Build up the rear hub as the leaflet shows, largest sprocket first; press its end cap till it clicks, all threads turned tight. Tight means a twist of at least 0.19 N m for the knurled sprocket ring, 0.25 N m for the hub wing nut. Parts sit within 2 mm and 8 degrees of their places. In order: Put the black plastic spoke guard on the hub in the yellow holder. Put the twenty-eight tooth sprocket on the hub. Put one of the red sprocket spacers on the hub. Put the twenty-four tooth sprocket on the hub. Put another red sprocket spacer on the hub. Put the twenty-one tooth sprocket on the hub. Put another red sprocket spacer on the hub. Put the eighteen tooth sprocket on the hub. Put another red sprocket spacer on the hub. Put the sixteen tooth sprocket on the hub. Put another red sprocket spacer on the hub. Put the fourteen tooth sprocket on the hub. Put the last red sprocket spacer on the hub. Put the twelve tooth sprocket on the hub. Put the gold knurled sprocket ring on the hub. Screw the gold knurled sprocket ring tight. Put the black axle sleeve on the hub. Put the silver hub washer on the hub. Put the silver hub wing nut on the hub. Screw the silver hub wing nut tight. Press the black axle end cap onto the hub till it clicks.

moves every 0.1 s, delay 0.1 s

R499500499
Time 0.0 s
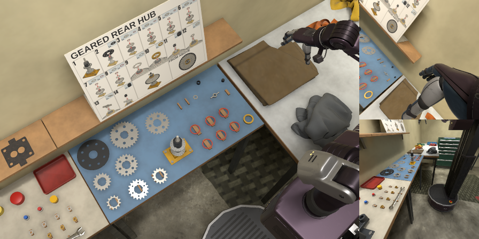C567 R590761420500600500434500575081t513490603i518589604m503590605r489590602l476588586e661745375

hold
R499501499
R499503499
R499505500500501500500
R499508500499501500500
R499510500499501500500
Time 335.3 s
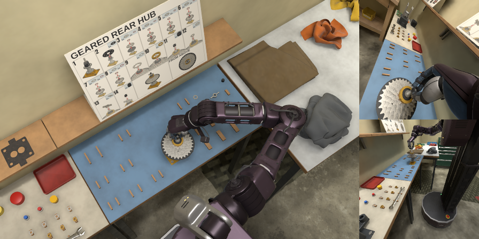C567 R496822373500600500400500501009t511527605i520548605m505549605r491535548l482535544e585784369

hold
hold
hold
R499504499
R499508499
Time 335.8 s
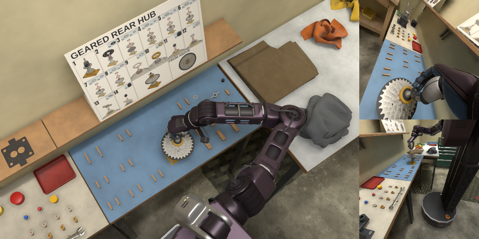C567 R496823372500600500400500501009t511527605i520548605m505549605r491535548l482535544e585784369

R499510499
R499510499
R500510499
R500510498
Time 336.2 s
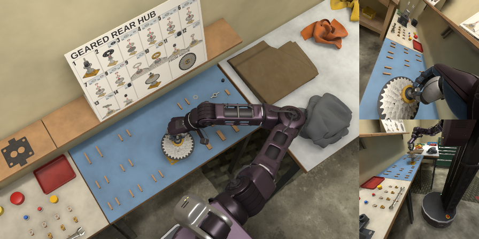C567 R495826372500600500400500501009t511527605i520548605m505549605r491535548l482535544e585785369

R499508499t503509498
R499505499t502507498i499496498m500496498
Rt501502500i500499500m500499500
Rt500499500i500501500m500501500
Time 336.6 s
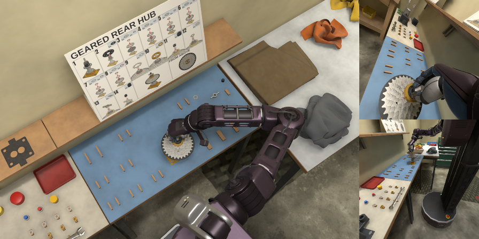C567 R495830372500600500400500501009t512527605i520547605m505549605r491535548l482535544e585786368

Rt500497500i500503500m500504500
Rt500495500i500505500m500505500
Rt501494499i500509500m500508500r500499503l500499503
Rt501497499i500507500m500505500
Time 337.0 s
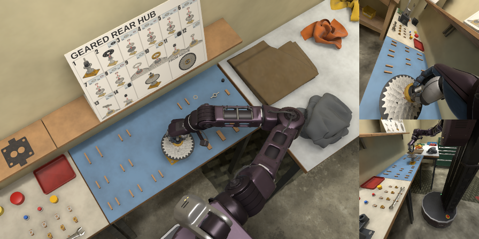C567 R496830372500600500400500501015t511523605i520550605m505552605r491535548l482535544e585786368

Rt501500500
Rt500501500i500501500r500500502l501499503
Rt500501500m501500500
Rr500500502
Rr500500502l500500502
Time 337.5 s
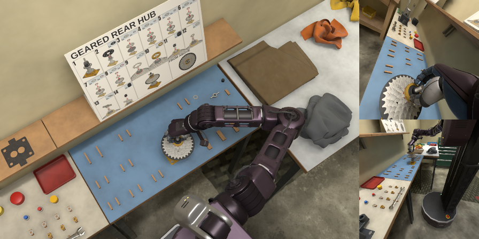C567 R496830372500600500400500501023t512521605i520557605m505557605r491534552l482533548e585786368

hold
R499498499r500500502
R499488499
R500478499
R500472499r500499501
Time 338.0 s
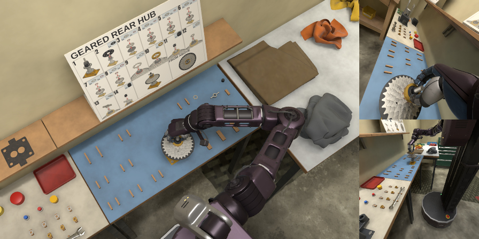C567 R496828372500600500400500501023t512521605i520557605m506557605r492534555l482533550e585786368

R499474499
R499483499
R499493499499499500500
R499499499
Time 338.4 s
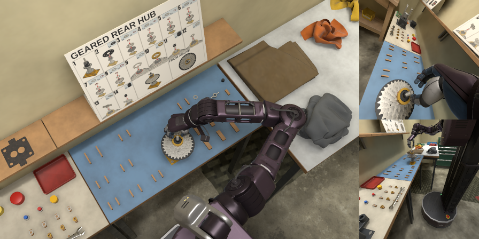C567 R496818372500600500400500501023t512521605i520557605m506557605r492533556l482533550e584783369

R499500499500500500500
hold
hold
hold
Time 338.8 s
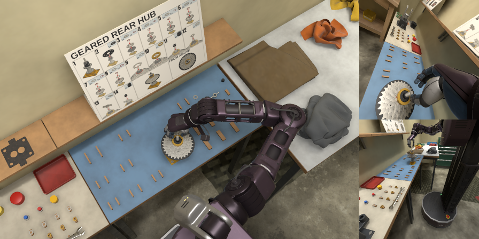C567 R496818372500600499400500500023t512521605i520557605m506557605r492533556l482533550e584783369

Rt500497500i499505501m499497498
Rt500487502i498515502m499486488
Rt500476500i497525500m499482475
Rt501473498i495525497m500485466
Rt501480497i495517497m501493471
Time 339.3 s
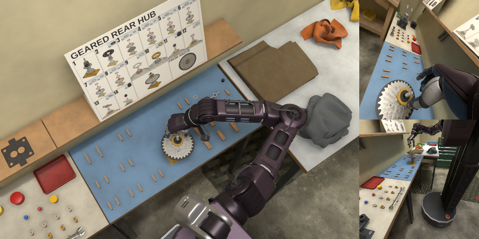C567 R496818372500600499400500500042t512504606i518577607m504540586r492533556l482533550e584783369

Ri496508498m501498486
Rt500496499m500499495
Rm500500497
R500501501t500507501i500495502
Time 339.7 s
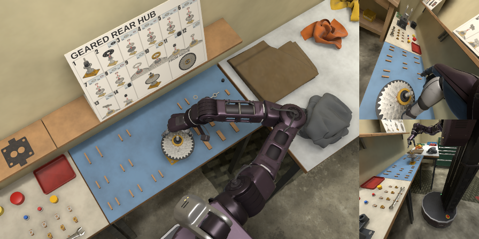C567 R496818372500600499400500500061t513489603i513589604m505536565r492533556l482533550e584783369

R502506508500501500500t500511498i500489498
R504513517t500512494i500488495
R508523528500502500500t500512488i500488487
R511531537501503500500t500511489i500490489
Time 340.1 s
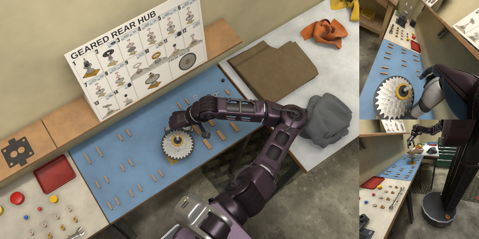C567 R497822377500600499400500501041t513502600i513576601m505536562r492533556l482533550e585783369

R512534542501503500500t500512493i500490493
R513533544501503499500t501511497i501490498
R513531546501503499500i501493499
R513529547501503500500t501503499i501494499
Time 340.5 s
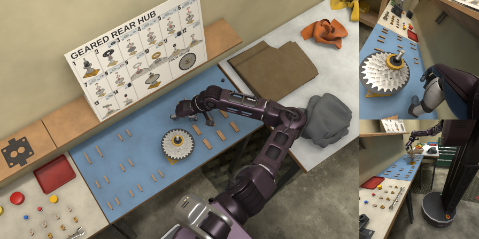C567 R503836395500600499400500506021t514516591i514563592m505536562r492533556l482533550e586785368

R514526548501503500500i500497500
R515525549501503500500t500499500i500498500
R514524550501503500500t500501500
R513524547i500498499
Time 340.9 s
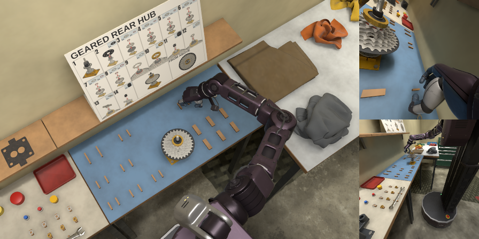C567 R509847416500600499400500510017t514518591i514559592m505536562r492533556l482533550e580793369

R510523540501503499500t500505498i501494498m500500498r500501498l500500499
R508522531501503499500t500502500i500499500m500501500r500500499l501500500
R505518519i500502501m500500501l501500500
R502513510501501500500m500500501r500500501l500500501
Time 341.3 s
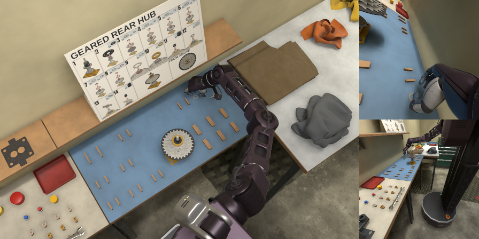C567 R514857432500600499401500514012t514521590i515556591m505537562r492534555l482533550e567800372

R500506504
hold
hold
hold
R500506499
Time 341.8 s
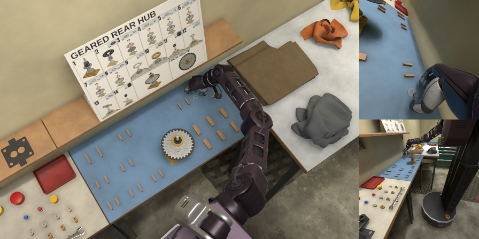C567 R514860433500600500401500514014t514521591i514558592m505537562r492534556l482533550e562801373

R499513500
R499516500
R499514499
R500511499
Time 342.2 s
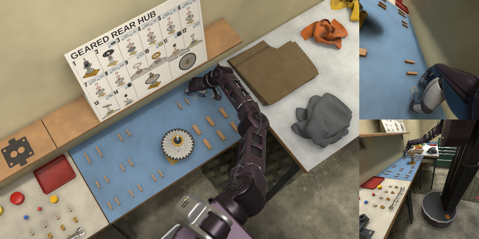C567 R514864434500600500401500514014t514521591i514558592m505537562r492534556l482533550e559803373

R500507499
R500503499
hold
hold
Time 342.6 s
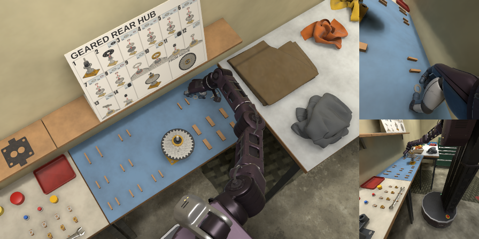C567 R514868434500600500401500514014t514521590i515558591m505537562r492534556l482533550e557804373

Rt500505500i500496501
hold
Ri500496501
Ri500495500
hold
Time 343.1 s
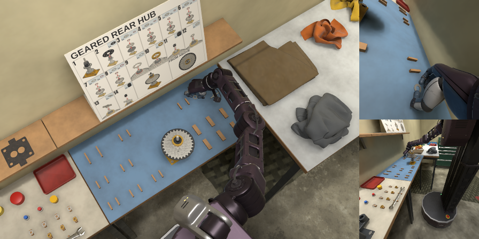C567 R514868434500600500401500514008t514525590i515555591m505536562r492534556l482533550e557804373

Rt500499500i500500501
Rt500500499i500498499m500500499r500500499l500500499
Rt501502499i501497499m500500497r500500497l501500498
hold
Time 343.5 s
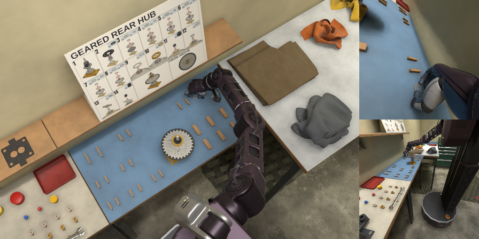C567 R514868434500600500401500514007t514525590i515553591m505536562r492534555l482533550e557804373

Rt501503499i501496499m500500497l501500498
R500501498i500496499m500500497r500500498l500500498
Rr500500498l500500498
Rm500500497r500500498l500500498
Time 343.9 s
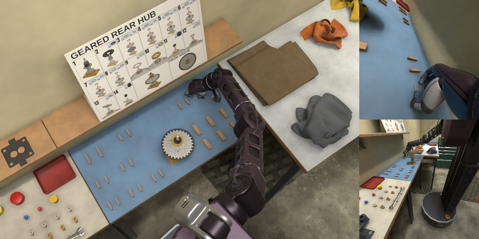C567 R514868434500600500401500514007t514525590i515553591m505537558r492534552l482533548e557804373

R500500499
R500497499m500500498r500501498l500501498
R500493498
R500486497
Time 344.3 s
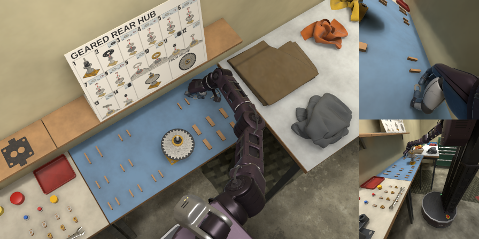C567 R514867434500600500401500514007t515525590i515552591m505537555r492534550l482533545e557804373

R499480496500499500500i500497499m500501500r500501499
R497473491500498500500t500502499m500501501r500501500e520488500
R495467484500498500500r500500501l500500501e528485499
R492464472500498500500m500500502e535482495
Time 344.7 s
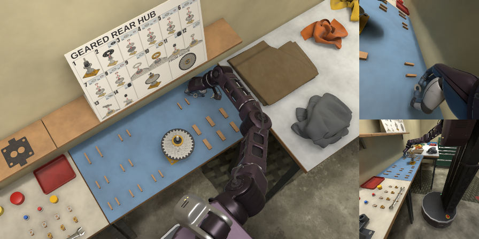C567 R514860432500600500401500513007t515525590i515552591m505537555r492535549l482534544e563801373

R489462463500498501500
R488464456499497501500
R487467454499497501500t500503499i501496499
R485469452499497501500t500504499m500500499
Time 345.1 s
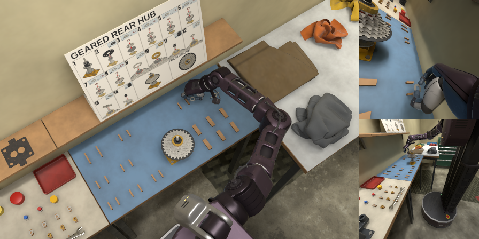C567 R510845419500600501400500510007t515525590i515552591m505537557r492535550l482534545e577793370

R485471451i501495498r500501499l500500499
R485472451499498500500m500500498l500501499
R485473450499497500500t501505498r500501498
R484475450499497501500
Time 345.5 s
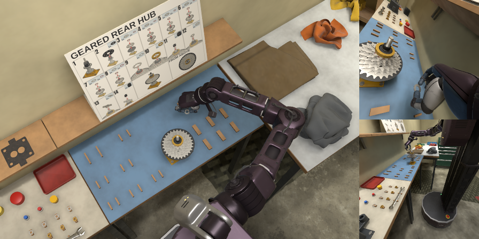C567 R504833399500600501400500507007t514525591i515552592m505537556r492536549l482534545e585785368

R485478451499497501500
R487483458
R489489467500498500500
R492496477500498501500
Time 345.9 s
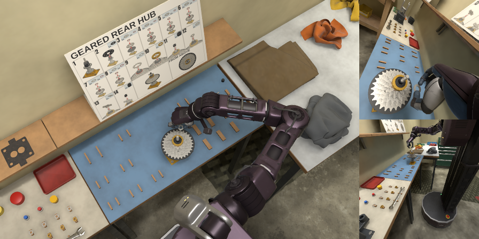C567 R498824380499600501400499503007t514525591i515552592m505537555r492536548l482535544e586782368

R495501485499498501500
R497502493499499500500t500504498
R498501497t500503499i500497499r500499501
R499500499m500500501l501499501
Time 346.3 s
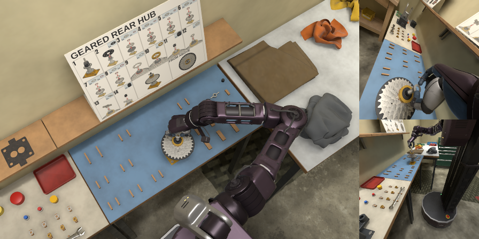C567 R496823373498600500400498501007t514525591i515552592m505537555r492536548l482535544e585784368

Rt501503499m500500502r500499502
hold
R499503499501500500500
R499505499
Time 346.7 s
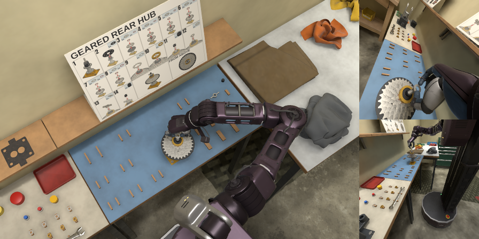C567 R496823373499600500400499501007t514525591i515552592m505537556r492535550l482534545e585784368

R499505499501500500500
R499504499
R499503499
R499502499
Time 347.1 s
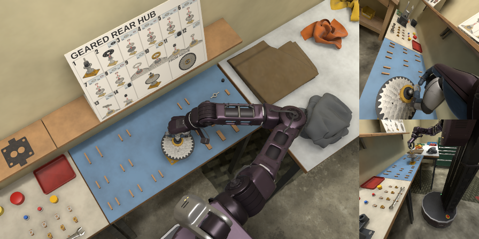C567 R495825373498600501400498501007t514525591i515552592m505537557r492535550l482534545e585785368

R499502499
R499502499
hold
hold
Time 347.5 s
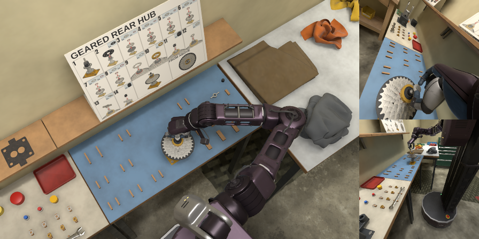C567 R495826373498600501400498501007t514525591i515552592m505537557r492535550l482534545e585785368

hold
R499503499
R499507499
R499509499
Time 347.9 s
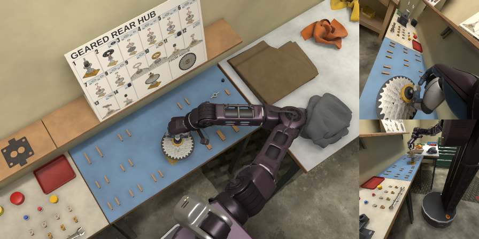C567 R495827373498600501400498501007t514525591i515552592m505537557r492535550l482534545e585785368

R499508499
R499506499
R499504499t500502499i500498499
Rt500501500i500499500
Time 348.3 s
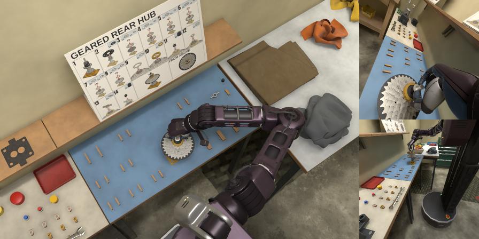C567 R495830373498600501400498501007t514524591i515552592m505537557r492535550l482534545e585787368

Rt500499500i500501500
Rt500496501i500504500
Rt499494501i499506500
Rt500497500i499506500m500500502r500500502l500500501
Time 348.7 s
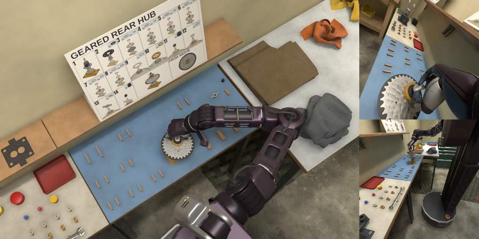C567 R495831373498600501400498501009t514523591i515553592m505537557r492535550l482534545e585787368

Rm500499504
Rl500500501
R500500499m500500503r500500502l500500501
Rm500500503l500500501
Rl500500501
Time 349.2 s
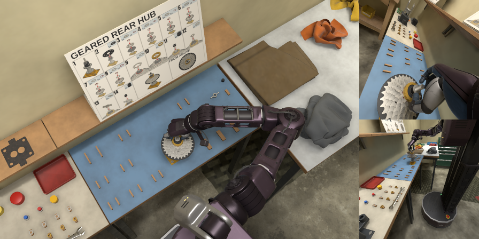C567 R495831373498600501400498501015t514520591i514559592m505536560r492535553l482534547e585787368

Rm500500502r500499501l500500501
hold
R499499499
R499489499
R499477499
R499470499l500500501
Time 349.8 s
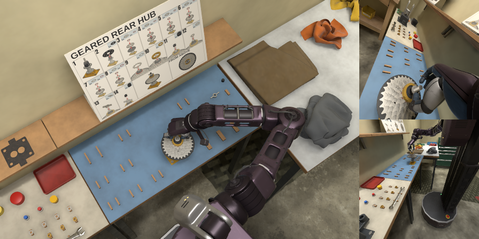C567 R495828373498600501400498501015t514520591i514559592m505536562r492534554l482534548e585786368

R500471498r500500501l500499502
R500481499
hold
hold
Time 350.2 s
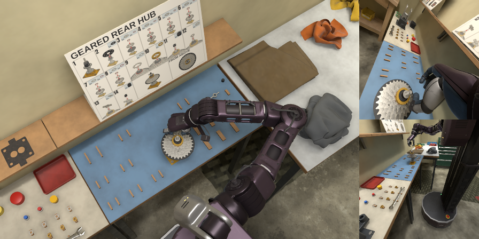C567 R495818373498600501400498501015t514520591i514559592m505536562r492534555l482533550e585783369

hold
R499500499
hold
Rt500498503i499503504
Rt500491510i498512511
Rt501479513i499523512
Rt500475509i500522507
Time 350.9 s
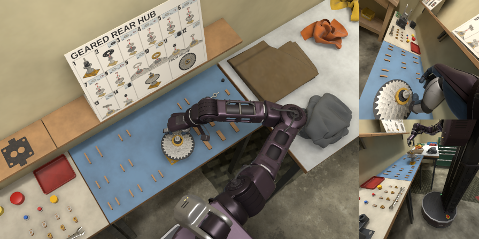C567 R495818373498600501400498501020t514517595i513564598m505536562r492534555l482533550e585783369

Rt499480503i501516501
Rt498490499
Rt498495499i500503499
Rt499498499
